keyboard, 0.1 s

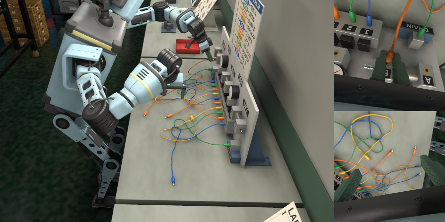R 19 675 997, 0 94 34, -100 0 0, 110. L 263 742 1478, 48 88 -1, 2 0 100, 12. Base. Camera 912, 1 60 80, 100 -2 0

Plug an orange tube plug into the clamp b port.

L> d3 x12
